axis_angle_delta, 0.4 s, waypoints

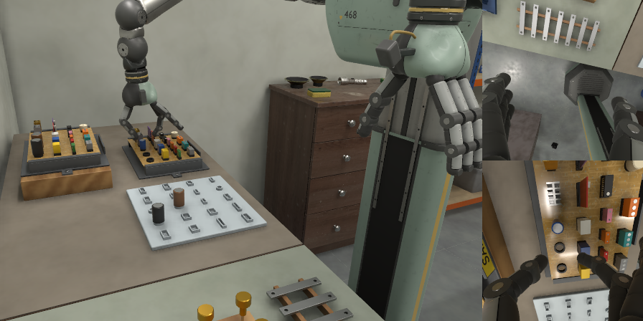R 492 -435 88, -8 0 -100, -99 15 8, 38, tips 0 -29 145, 23 96 134, 0 27 146, -23 97 134. L 399 311 274, 0 1 -100, 0 -100 -1, 126, tips 0 76 145, 23 -74 147, 0 -74 147, -23 -74 147. Base. Camera 860 598 433, -52 -77 -37, -84 55 3

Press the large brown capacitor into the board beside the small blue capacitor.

right position: 1.9 15.8 1.2; rotation: 0.28 -0.95 -0.11 1.0; gripper: 3.9; thumb: 0.0 0.0 0.0; index: 0.0 0.6 -0.5; middle: 0.0 0.1 0.0; ring: 0.0 0.5 -0.4
left position: 0.1 0.1 -0.1
base: 0.0 0.0 0.0
